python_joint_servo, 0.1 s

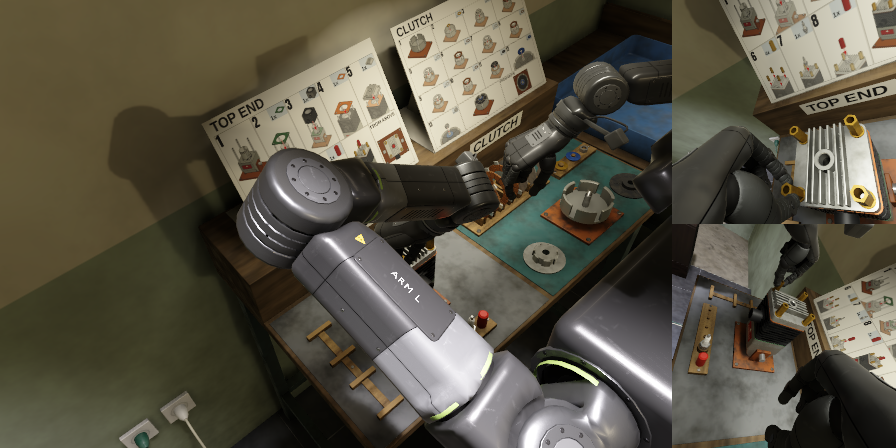R joints 119 79 -119 129 103 -50 -16, 341 -233 1091, 0 0 -100, 49 87 0, 13, tips 15 27 124, 15 67 125, 6 43 74, -10 40 66, -22 40 59. L joints 119 11 -116 119 79 -85 136, 387 40 1082, 0 0 -100, -86 -51 0, 1, tips 15 -35 124, 16 -58 126, 6 -44 71, -10 -40 63, -21 -39 57. Torso joints 392. Base. Camera -42 435 1787, 58 -37 -72, -62 -78 -10
right.servo_j([2.074, 1.375, -2.071, 2.245, 1.803, -0.881, -0.273])
right.gripper.move(0.013)
right.move_thumb(0.015, 0.027, 0.124)
right.move_index(0.015, 0.067, 0.125)
right.move_middle(0.006, 0.043, 0.074)
right.move_ring(-0.010, 0.040, 0.066)
right.move_little(-0.022, 0.040, 0.059)
left.servo_j([2.075, 0.193, -2.032, 2.074, 1.381, -1.481, 2.368])
left.gripper.move(0.001)
left.move_thumb(0.015, -0.035, 0.124)
left.move_index(0.016, -0.058, 0.126)
left.move_middle(0.006, -0.044, 0.071)
left.move_ring(-0.010, -0.040, 0.063)
left.move_little(-0.021, -0.039, 0.057)
torso.move(0.392)
base.move(0.000, 0.000, 0.000)

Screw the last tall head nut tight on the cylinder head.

right.servo_j([2.075, 1.377, -2.071, 2.245, 1.803, -0.882, -0.275])
right.move_index(0.015, 0.067, 0.126)
left.servo_j([2.081, 0.372, -2.057, 2.211, 1.133, -1.232, 1.944])
left.gripper.move(0.000)
left.move_thumb(0.016, -0.051, 0.118)
left.move_index(0.019, -0.040, 0.119)
left.move_middle(0.006, -0.044, 0.069)
left.move_ring(-0.010, -0.040, 0.061)
left.move_little(-0.020, -0.039, 0.056)
